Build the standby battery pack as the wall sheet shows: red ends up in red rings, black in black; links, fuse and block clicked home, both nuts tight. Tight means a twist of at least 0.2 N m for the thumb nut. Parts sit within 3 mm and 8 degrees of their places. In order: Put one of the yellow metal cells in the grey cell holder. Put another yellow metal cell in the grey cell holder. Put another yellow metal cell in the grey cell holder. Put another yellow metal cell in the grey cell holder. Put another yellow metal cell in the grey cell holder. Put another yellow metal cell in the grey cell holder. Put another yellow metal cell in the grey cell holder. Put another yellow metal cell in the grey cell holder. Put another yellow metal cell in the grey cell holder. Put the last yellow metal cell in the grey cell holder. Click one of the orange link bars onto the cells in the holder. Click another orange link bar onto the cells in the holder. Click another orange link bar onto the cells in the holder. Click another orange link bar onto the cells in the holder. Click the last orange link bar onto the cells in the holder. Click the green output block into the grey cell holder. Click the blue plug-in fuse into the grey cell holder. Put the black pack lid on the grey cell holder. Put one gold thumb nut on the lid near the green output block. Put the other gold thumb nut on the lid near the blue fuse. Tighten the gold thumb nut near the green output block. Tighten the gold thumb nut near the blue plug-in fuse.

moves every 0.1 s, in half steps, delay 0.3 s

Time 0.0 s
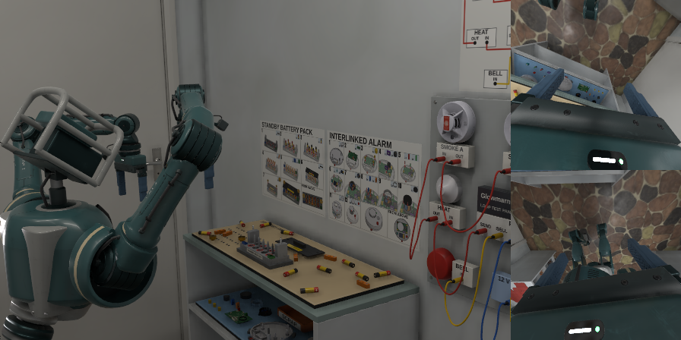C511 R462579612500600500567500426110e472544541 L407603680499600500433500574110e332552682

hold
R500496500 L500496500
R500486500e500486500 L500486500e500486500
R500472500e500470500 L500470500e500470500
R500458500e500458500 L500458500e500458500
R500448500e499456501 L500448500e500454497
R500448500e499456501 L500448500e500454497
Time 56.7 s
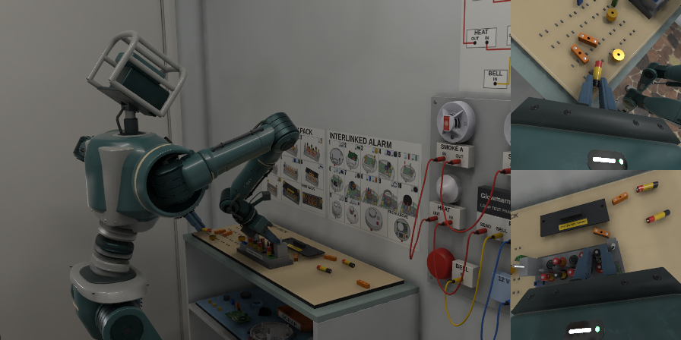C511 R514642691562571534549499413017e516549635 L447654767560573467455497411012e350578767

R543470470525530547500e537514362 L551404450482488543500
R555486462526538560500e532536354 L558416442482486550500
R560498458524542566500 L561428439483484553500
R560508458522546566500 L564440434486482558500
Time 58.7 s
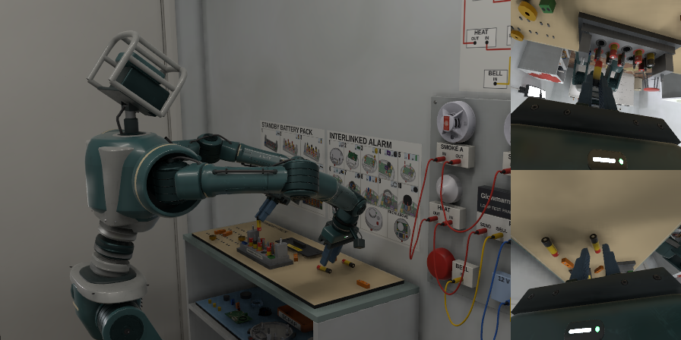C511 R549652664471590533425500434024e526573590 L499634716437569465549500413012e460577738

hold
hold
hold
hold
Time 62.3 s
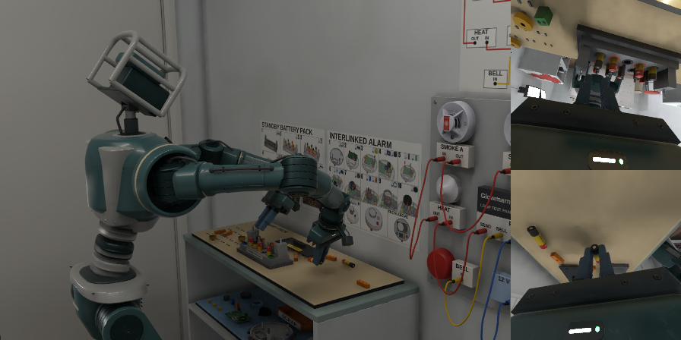C511 R543651663479592534428509431012e524567583 L498640717437570466549502413017e460578739

R428466534496470436500e510472551 L489490543511488457500
R433472538491470432500 L492502535509490463500
R436478540487470432500 L494510527507492471500
R440484545482472431500 L496512517505496482500
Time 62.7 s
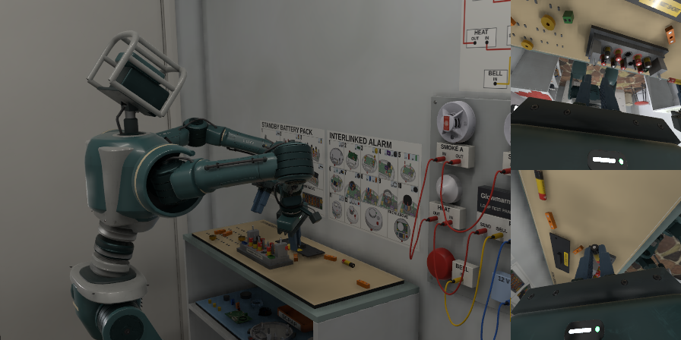C511 R527640667508593535451534420012e522560579 L496628723458585467554495416017e445562757

R444488550478476431500 L498512511504498491500
R451496550472480432500
R459504549468482434500
R470510547467486443500
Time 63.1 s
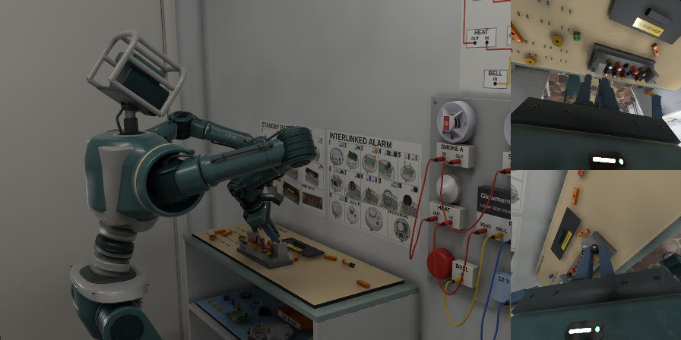C511 R512634676548581533494541409012e525555604 L494629730483594471558486419017e433558765

R481516545471490453500
R496520540478494464500
R505522532484496473500
R510518521489498484500
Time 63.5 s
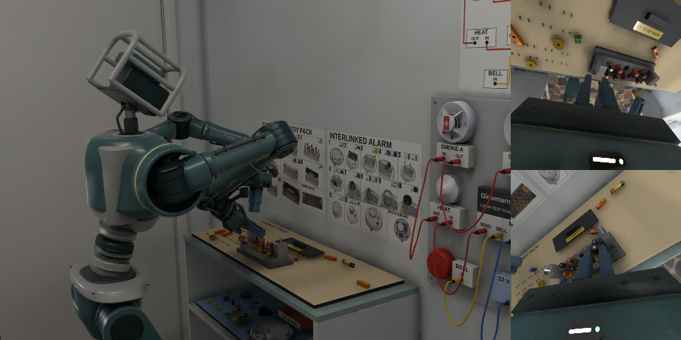C511 R503634686577558527520518404012e513557644 L494630731484595472558486419017e433558766

R509514513
R506508506498500499500
hold
R500500500
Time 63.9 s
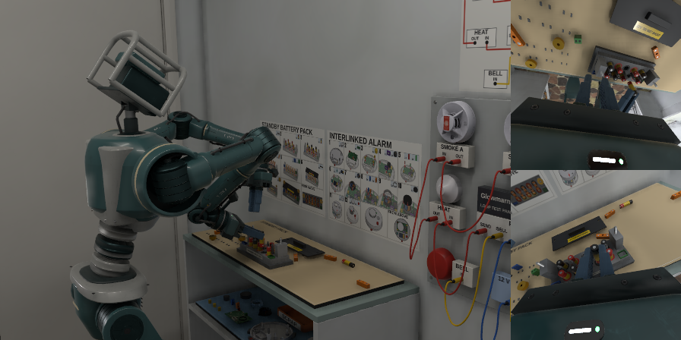C511 R504638693587544523525500403012e504562657 L494630731484595472558486419017e433558766

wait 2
R502504501
R503510502501500498500
R503514502
R502514501
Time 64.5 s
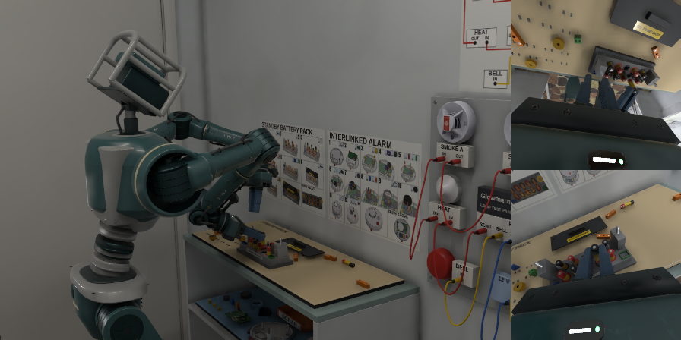C511 R504639694587544522525499403012e504563657 L494630731484595472558486419017e433558766

R500512500
R500514500
R500514500
R500514500
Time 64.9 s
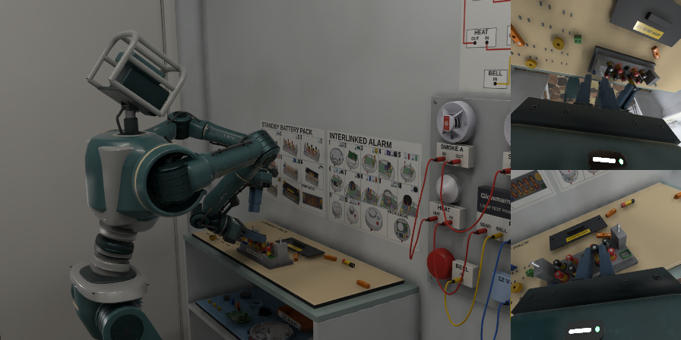C511 R505642694588543522525500403012e503565658 L494630731484595472558486419017e433558766

R500508500
hold
R500500500
hold
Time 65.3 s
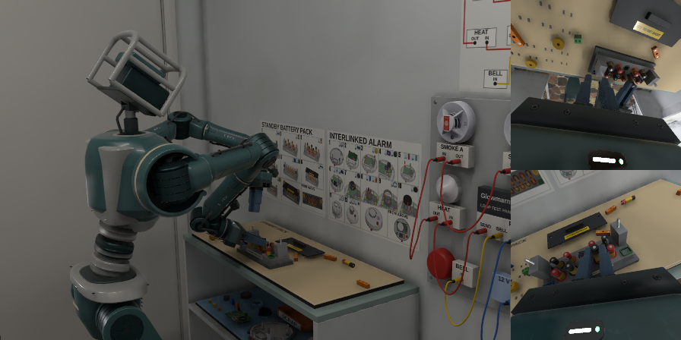C511 R505644694588543523525499403012e503567659 L494630731484595472558486419017e433558766

R500502500
R500508500
R500516500
R500518500
R500514500
R500508500
